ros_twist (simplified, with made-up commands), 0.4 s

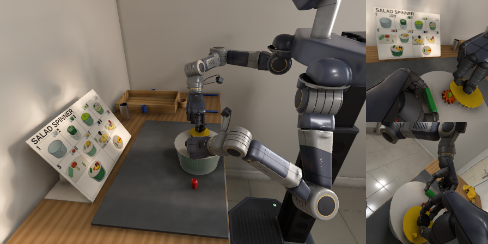R 438 79 164, 0 -1 -100, -13 99 -1, 18, tips 14 30 124, 27 64 125, 3 63 124, -10 40 60, -21 40 55. L 436 188 139, 1 -68 -73, -100 -1 0, 33, tips 15 -14 124, 15 -79 125, 6 -45 63, -10 -43 56, -22 -41 51. Base. Camera 408 833 637, 11 -85 -51, -99 -12 -2

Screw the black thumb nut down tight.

right_twist: {linear: {x: -0.002, y: -0.001, z: 0.000}, angular: {x: -0.01, y: 0.00, z: -1.42}}
right_gripper: {position: 0.002}
right_thumb: {thumb_x: 0.000, thumb_y: 0.000, thumb_z: 0.000}
right_index: {index_x: 0.000, index_y: 0.000, index_z: 0.000}
right_middle: {middle_x: 0.000, middle_y: 0.000, middle_z: 0.000}
right_ring: {ring_x: 0.000, ring_y: 0.002, ring_z: -0.004}
right_little: {little_x: 0.000, little_y: 0.002, little_z: -0.005}
left_twist: {linear: {x: 0.000, y: -0.001, z: 0.000}, angular: {x: 0.00, y: 0.00, z: 0.00}}
left_gripper: {position: 0.018}
left_thumb: {thumb_x: 0.000, thumb_y: 0.000, thumb_z: 0.000}
left_index: {index_x: 0.000, index_y: 0.000, index_z: 0.000}
left_middle: {middle_x: 0.000, middle_y: 0.000, middle_z: 0.000}
left_ring: {ring_x: 0.000, ring_y: 0.000, ring_z: 0.000}
left_little: {little_x: 0.000, little_y: 0.000, little_z: 0.000}
cmd_vel: {linear: {x: 0.000, y: 0.000}, angular: {z: 0.000}}
